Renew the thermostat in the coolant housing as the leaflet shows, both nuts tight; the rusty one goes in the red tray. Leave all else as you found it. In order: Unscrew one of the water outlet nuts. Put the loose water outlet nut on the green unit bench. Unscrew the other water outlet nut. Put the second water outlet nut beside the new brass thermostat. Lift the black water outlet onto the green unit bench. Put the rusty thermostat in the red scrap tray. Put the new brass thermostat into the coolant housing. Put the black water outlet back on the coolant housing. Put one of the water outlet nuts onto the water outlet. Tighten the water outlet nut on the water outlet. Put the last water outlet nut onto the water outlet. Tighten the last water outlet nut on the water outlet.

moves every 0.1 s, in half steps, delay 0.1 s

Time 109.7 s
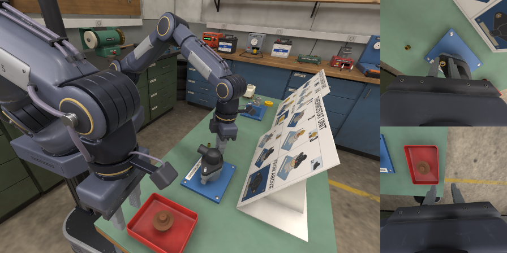C533 R476582299500600500464500407036e408494324 L532602373500600500526500403021e485513429

L499500502498390499500
L499500502498390499500e487498484
L499498504500394500500
L499498504500432500500
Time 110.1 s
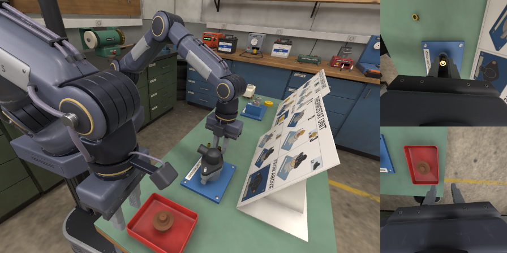C533 R476582299500600500464500407036e408494324 L533602373500600500588500452021e482512425

L497498501500476500500
hold
L499498502500500500479
hold
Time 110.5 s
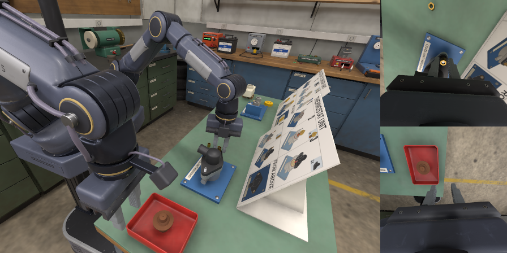C533 R476582299500600500464500407036e408494324 L532602373500600500598500481021e480512423

hold
hold
hold
hold
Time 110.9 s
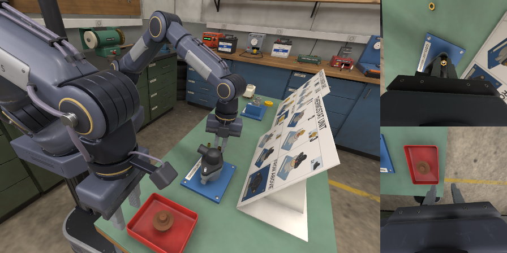C533 R476582299500600500464500407036e408494324 L532602373499600500598501481012e480512423

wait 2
L501500503500546500500
L501500503500590500500
L501500503498612499500
L501500503498614499500
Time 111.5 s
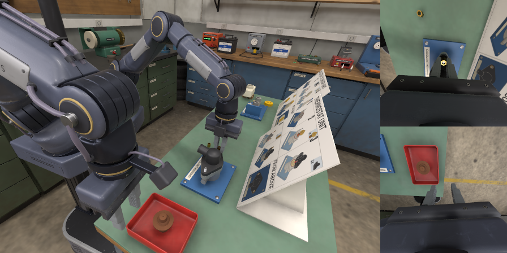C533 R476582299500600500464500407036e408494324 L532602373499600500583501444012e482512424

L502500501498614499500
L504500501498614499500
L504500501498614499500
L504500500498614499500
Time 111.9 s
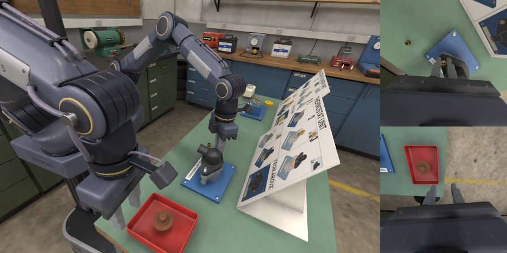C533 R476582299500600500464500407036e408494324 L532602374499600500517500402012e485513429

L504500500498614499500
L503500499498614499500e524518520
L503500497498614499500
L503500497498616499500
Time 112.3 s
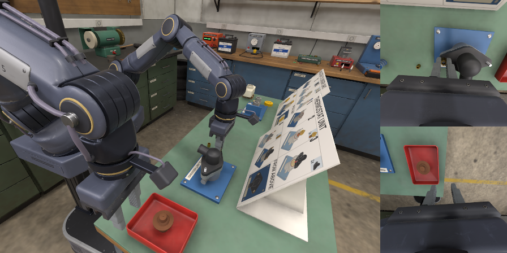C533 R476582299500600500464500407036e408494324 L532602374499600501441500419012e489515433

L503500497498616499500
L501500496498616499500
L501500496498612499500
L501500496498614499500
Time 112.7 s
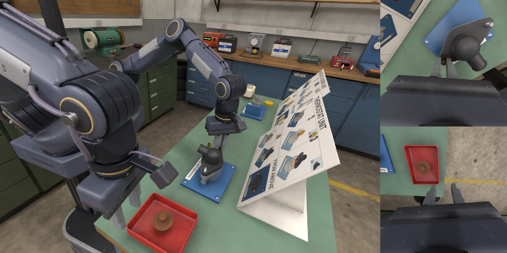C533 R476582299500600500464500407036e408494324 L532602374500600501403500477012e493518436

L500500496497614501500
L500500496497612501500
L500500496497612501500e519522516
L498500495497614501500
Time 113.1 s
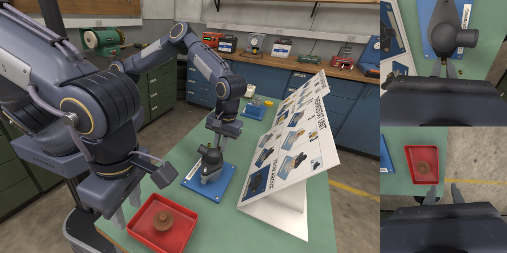C533 R476582299500600500464500407036e408494324 L533602374500600501416499554012e495521439

L497500497497612501500
L497500497497612501500
L497500497497614501500
L496500499497614501500
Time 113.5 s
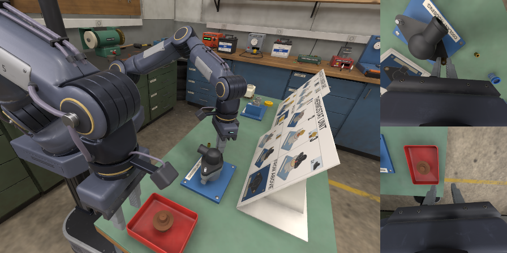C533 R476582299500600500464500407036e408494324 L533602374500600501491499600012e499524441

L496500499499614502500
L496500499499606502500
L498500499500570500500e510520506
L497500501498530499500
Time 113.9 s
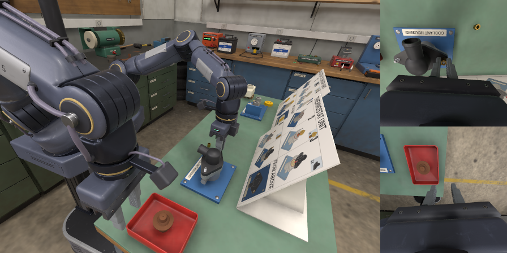C533 R476582299500600500464500407036e408494324 L533602373500600500561500579014e501528443

L497500501
hold
L497500501500502500510
L497500501500502500509
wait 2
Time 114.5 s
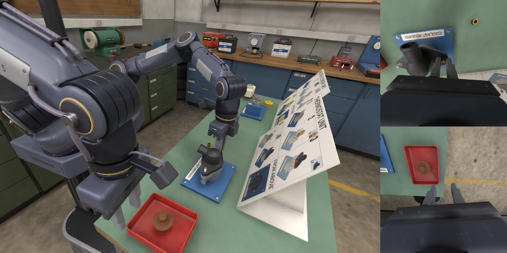C533 R476582299500600500464500407036e408494324 L533602373500600500566500575014e501529444

hold
hold
L499494502
L499476502
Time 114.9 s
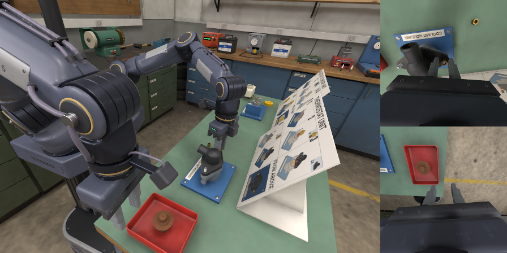C533 R476582299500600500464500407036e408494324 L532602373500600500566500575023e501529444

L499454502
L499440502
L498440506500492500508
L496454511500458500500
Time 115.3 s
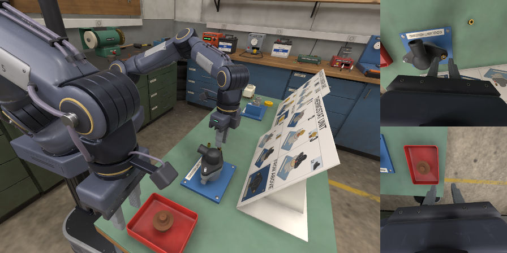C533 R476582299500600500464500407036e408494324 L533593373500600500566500575023e500526444

L496470522500420500500
L492496536500398500500
L493516551500390500500
L492534559500388500500
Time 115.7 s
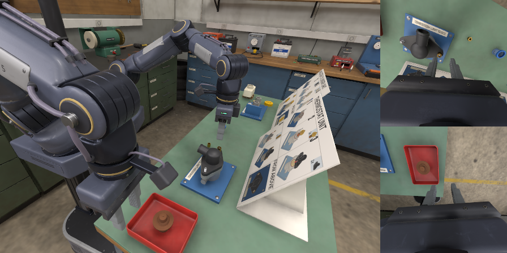C533 R476582299500600500464500407036e408494324 L532589378500600500514500599031e497520447

L491540561500388500500
L488544562500388500500e490482537
L488544564499388502500
L488546562499388502500
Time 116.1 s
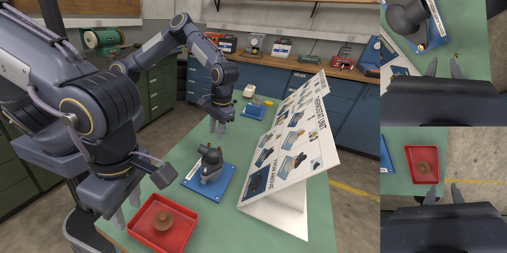C533 R476582299500600500464500407036e408494324 L530598391500600500437500578031e494514455

L490542558500394500500
L491536550500410500500
L492524536500436500500
L496514522500462500500
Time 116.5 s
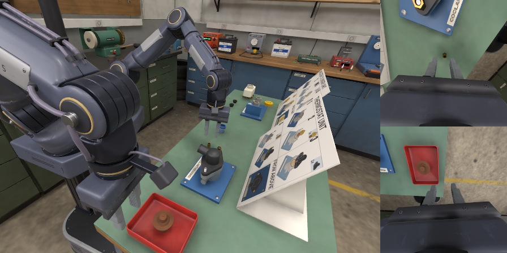C533 R476582299500600500464500407036e408494324 L528607402500600500402500520031e491510460

hold
L499498502
hold
hold
hold
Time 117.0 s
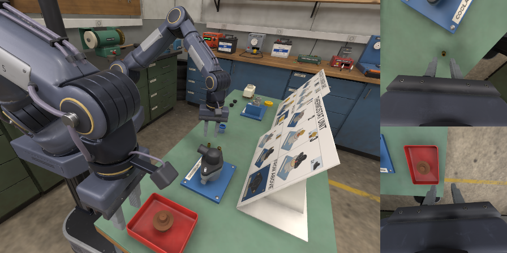C533 R476582299500600500464500407036e408494324 L528608403500600500400500509031e491509460

L497530501500504500500
L498560499500506500500
L497568501500506500500
L497554501500502500470
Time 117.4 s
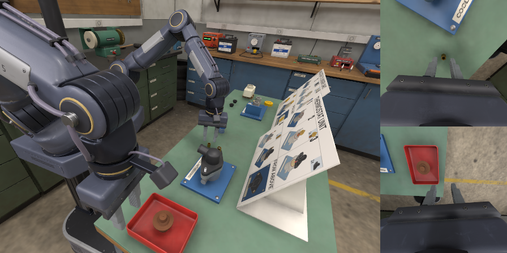C533 R476582299500600500464500407036e408494324 L528614403500600500401500511031e493512459

L499530502
hold
hold
L497498501
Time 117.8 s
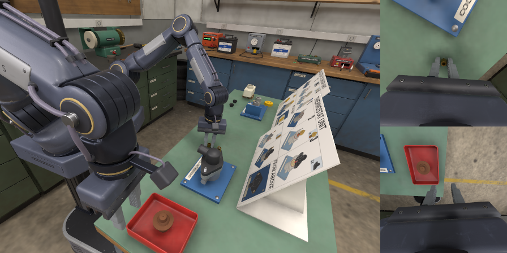C533 R476582299500600500464500407036e408494324 L528622403500600500401500512013e495515457

hold
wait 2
L497488501
L499472502500494500500
L499448502500462500500
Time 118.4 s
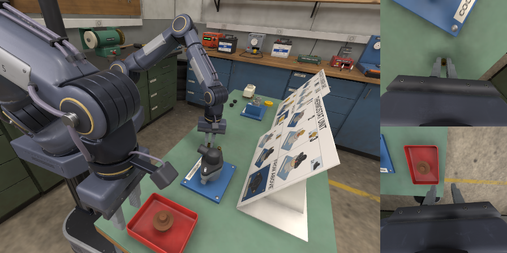C533 R476582299500600500464500407036e408494324 L528621403500600500401500512012e495515457

L499428502500428500500
L498414499500406500500
L498412499500400500500
L497418492500396500500
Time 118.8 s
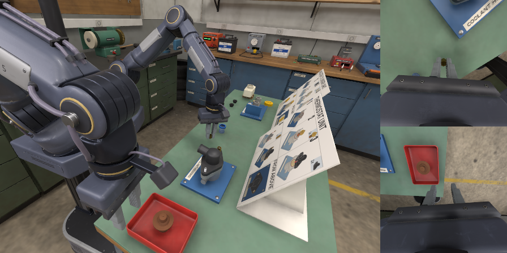C533 R476582299500600500464500407036e408494324 L528608403500600500405500469012e489507457

L496426483500394500500e470472484
L493440469500396500500
L491450458500396500500
L489466442500398500500
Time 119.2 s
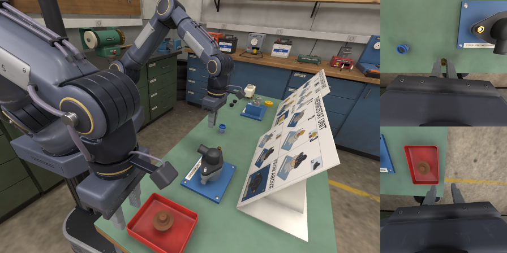C533 R476582299500600500464500407036e408494324 L527592399500600500452500412012e481500454

L487478430500398500500
L484488421500396500500
L484490416500396500500
L482492414498396499500
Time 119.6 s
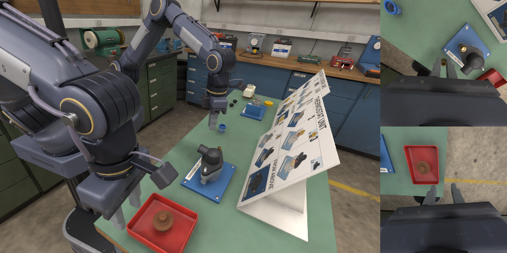C533 R476582299500600500464500407036e408494324 L525587385500600500524500403012e477500441

L482494414498396499500
L484494414498396499500
L484494414500396500500
L484500421500396500500
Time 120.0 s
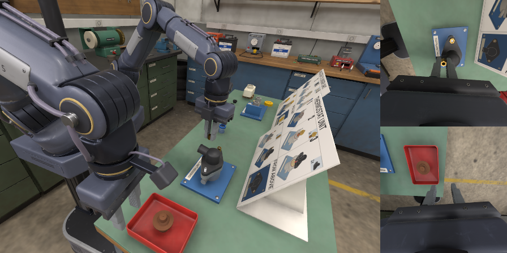C533 R476582299500600500464500407036e408494324 L522586369500600500578500438012e473505425

L485506428500398500500
L488518444498402499500
L491530462499418497500
L494544483498448499500
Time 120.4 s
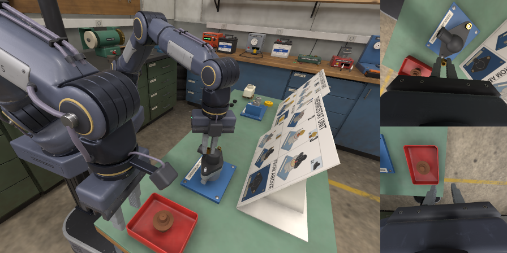C533 R476582299500600500464500407036e408494324 L519587351499600500599501515012e470513411

L500548496
L500532504500496500500
L499512504
hold
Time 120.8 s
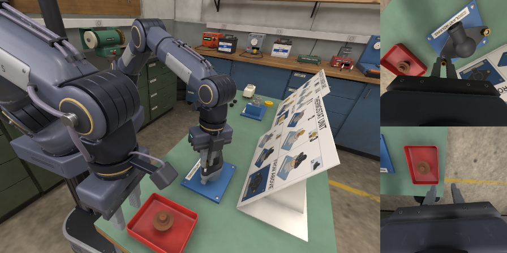C533 R476582299500600500464500407036e408494324 L518596349500600500593500538012e470517407

hold
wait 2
L500498504
hold
hold
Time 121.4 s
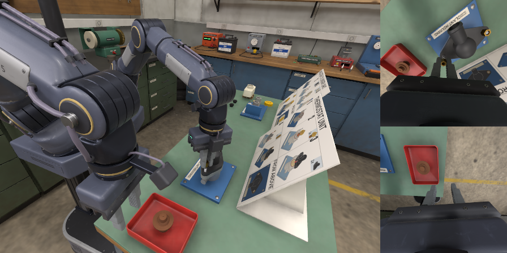C533 R476582299500600500464500407036e408494324 L518596349500600500593500538012e470517407

hold
L499504504
L499510504
L499516504
L499518504
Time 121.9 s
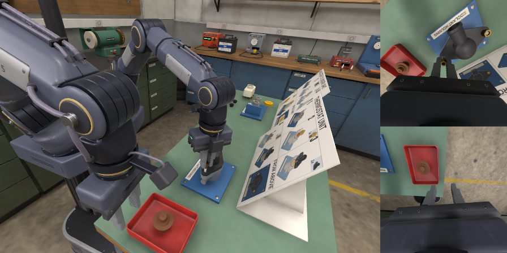C533 R476582299500600500464500407036e408494324 L518597349500600500593500538012e470517407

L499512504
hold
hold
L499506502
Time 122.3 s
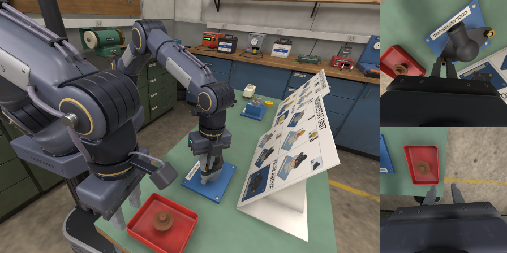C533 R476582299500600500464500407036e408494324 L518600349500600500593500538012e470518406

L499512502500508500500
L499510504500544500500e516506508
L499502504500586500500
L499502502500608500500
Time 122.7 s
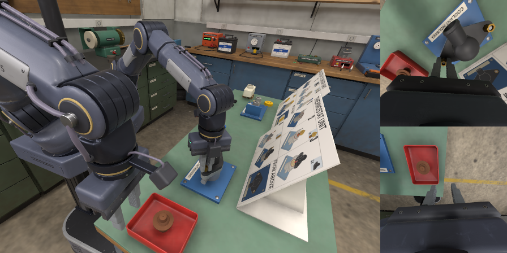C533 R476582299500600500464500407036e408494324 L518601349500600500598500519012e471518407

L499502504500614500500
L499502504500612500500
L499502504500610500500
L499502504500612500500
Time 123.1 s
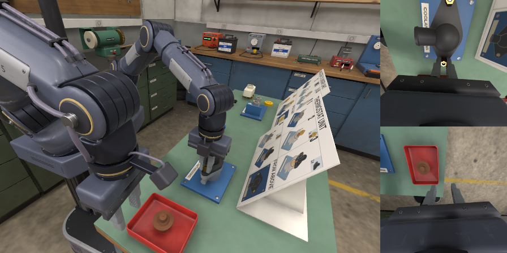C533 R476582299500600500464500407036e408494324 L518601349500600500582500443012e475518410

L499502504500614500500
L499502504500614500500
L499502504500612500500
L499502504500612500500
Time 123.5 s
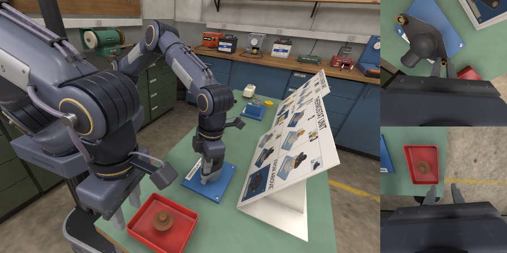C533 R476582299500600500464500407036e408494324 L518601349500600500515500401012e479519413

L499502504500612500500
L499502504500612500500
L499502504502614501500
L499502504502612501500
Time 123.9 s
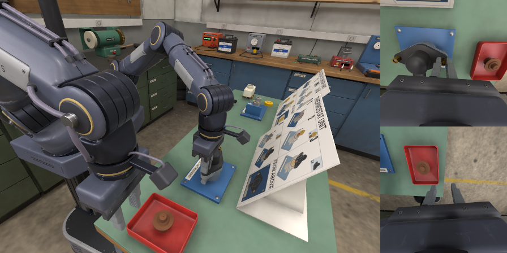C533 R476582299500600500464500407036e408494324 L518602349500600500440500420012e482521415

L499502504500612500500e523518513
L500502504500612500500
L500502504500614500500
L500502504500612500500
